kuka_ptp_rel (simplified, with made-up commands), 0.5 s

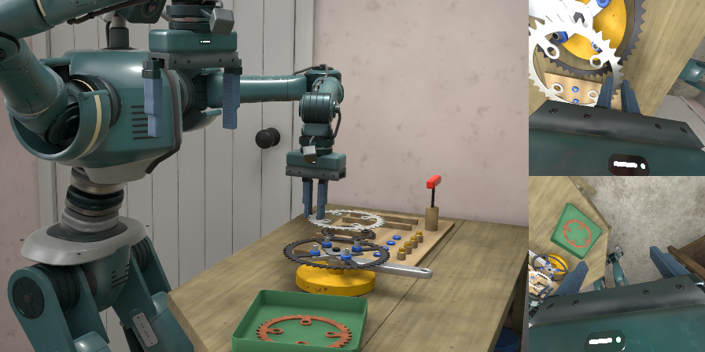R joints 146 57 -128 83 -64 105 -137, 436 -400 1206, 0 1 -100, -39 -92 0, 110. L joints 92 39 -94 113 91 -87 -16, 403 126 966, 0 0 -100, -100 0 0, 16. Torso joints 408. Base. Camera 945 -1261 1339, -42 89 -20, 90 43 1

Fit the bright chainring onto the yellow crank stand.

R: PTP_REL {A1 0.29, A2 -0.82, A3 0.29, A4 -1.32, A5 0.44, A6 0.91, A7 -0.44}
L: PTP_REL {A1 0.89, A2 -12.85, A3 -0.06, A4 -7.90, A5 1.47, A6 0.26, A7 4.87}
L: GRIP(0.1)
SET_torso({t1 -8.4})
